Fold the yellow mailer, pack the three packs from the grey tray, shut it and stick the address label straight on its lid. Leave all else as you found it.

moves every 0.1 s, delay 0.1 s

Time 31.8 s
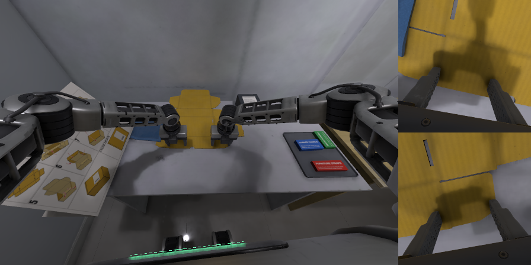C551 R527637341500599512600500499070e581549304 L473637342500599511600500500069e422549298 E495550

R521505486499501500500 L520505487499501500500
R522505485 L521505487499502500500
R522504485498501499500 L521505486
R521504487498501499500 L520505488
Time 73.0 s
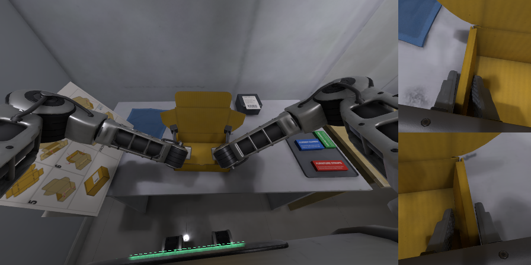C551 R532633332524577559596473497032e576547306 L473631333485577562598521497034e422548298 E495550

R501505501 L502497506500500491500
L499501504500500495493
L498504502501500501500
L498505501501499506500e512500504
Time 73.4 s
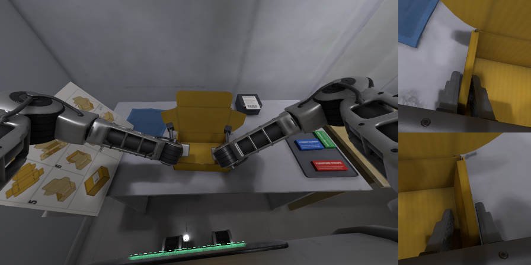C551 R532633332524578558596473497032e576547306 L474631335495579562599510496015e418547297 E495550

L498508501500499509500
L498512501500499510503
L497516501500500510500
L496517501500500509506e513515500
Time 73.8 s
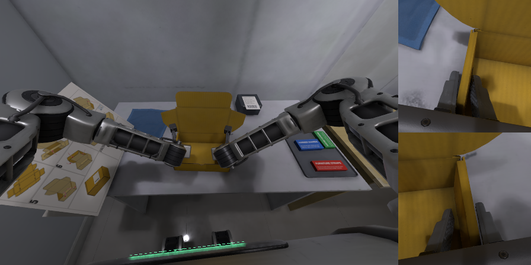C551 R532634332523578559596473497032e576547307 L474632335487577563598519496020e422548299 E495550

L496517501500499507500e508516498
L496516501501499503503e506513498
L497517501e505512498
hold
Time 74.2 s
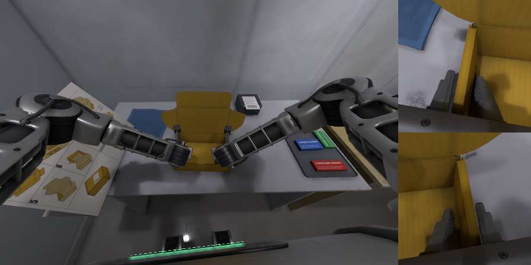C551 R532634332523578559596473497032e576547307 L473634335482577561596527495029e424550299 E495550

R500502502500500500500 L500502502500500500500
L500501502
R500501502
hold
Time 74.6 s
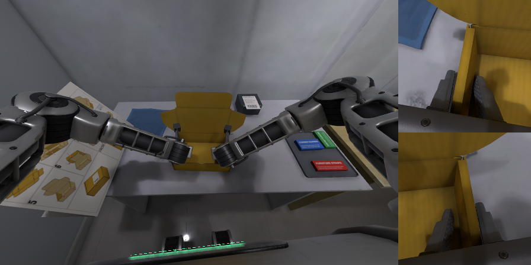C551 R532633332523578558596473497032e576546306 L473633335482579559596527494029e424549298 E495550

hold
R500499502502501507495 L501500500502500493497
R500496502503501515490 L503498501502500485493
R500494502503501518500 L503496501502500482500e474498491
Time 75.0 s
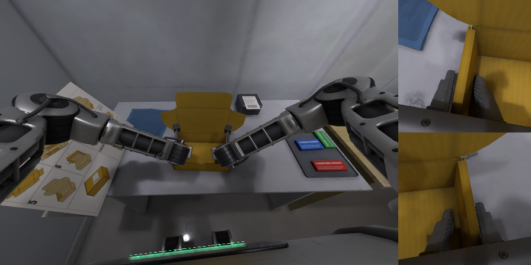C551 R531633332520578559597477496029e577546306 L473633335485578561597523495029e422549298 E495550

R498494502503501517485 L505495501502501483485e477498491
R499496501502501510500 L503496501502501489500
hold
hold
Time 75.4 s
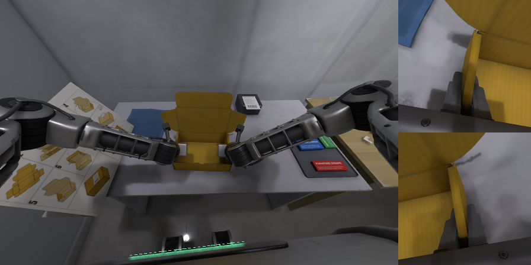C551 R531631332503579561600500495010e588546301 L475631335503578562600500494010e413549294 E495550

R501500503500500500497 L500500503500500501497
R501500516 L500500515500499500500
R500500531500499500500 L500500528
R500500537 L500501534500499500500e511496506
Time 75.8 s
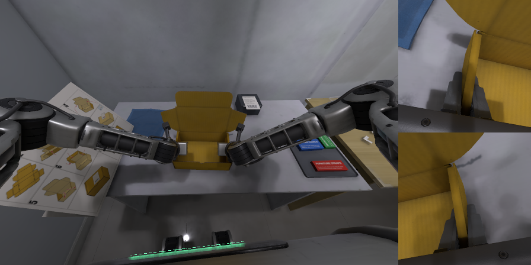C551 R531631335503579562600500495009e588545302 L475631338503578562600500495009e413549295 E495550

R500500538500499500500 L500500535500499501500e514495507
R500500537 L500499534500499501500e514497506
R500499537501499500500 L500499535500499500500e514499505
R501499538 L500500535500499500500e516501505
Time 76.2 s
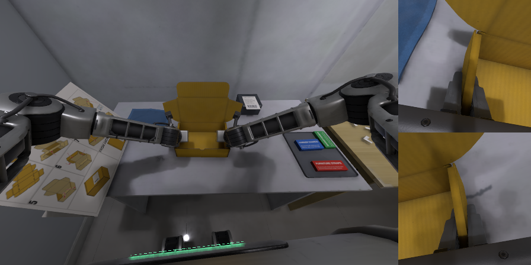C551 R531631351502579561600500497009e585543303 L475631353502578562600500497009e419548297 E495550

R500499538500499500500 L500500534500498500500e518502505
R501499537 L500500534e519502505
R500500534500500500500 L500500532
R500500521501500500500 L500500520500499501500
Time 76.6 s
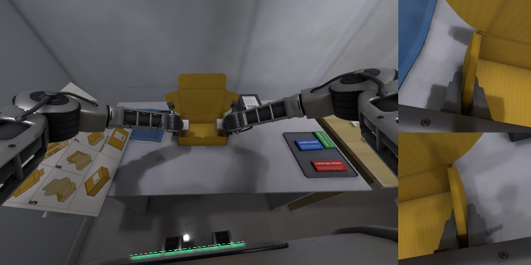C551 R532631368500579561600500499009e580542306 L475631368501578562600500499009e426548299 E495550

R501499507 L500499506
R500499500 L500500499500500500500
hold
hold
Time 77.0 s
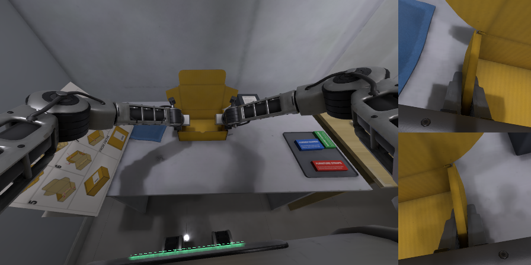C551 R532631373500579562600500500009e577542307 L475631373500578562600500500009e429549300 E495550

hold
hold
R500500499 L500500499
R500501499
L500500499
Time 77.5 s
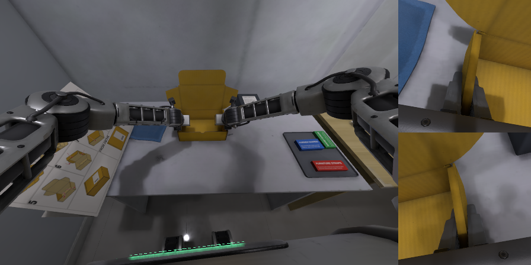C551 R532631373500579562600500500009e577542307 L475631373500578562600500500009e429549299 E495550

hold
hold
R501500500500500500521 L500500499500500500521
hold
R500499500 L500499500
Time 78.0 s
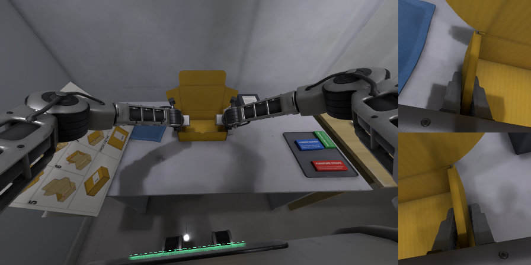C551 R532631373500579562600500500031e578542306 L475631373500578563600500500026e429549299 E495550

hold
R501487495496500499503 L499486496496500500503
R503465487489500499500e514473498 L498463487489500500500
R513454480486504501505e527467492 L496451482486504501500
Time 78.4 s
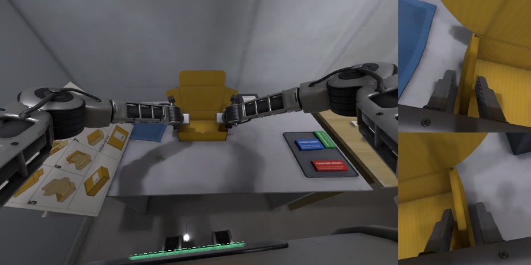C551 R532627371501581558600499500033e578540306 L475627371500581559600500500033e428547299 E495550

R528463473487511504500 L494457481488513503500
R542478470489517505505 L490468483491522504500e473471493
R550488470491521505500e523491487 L488474485494527504500e472477490
R553497470493522505505e539496472 L487479485495530503503e472483488
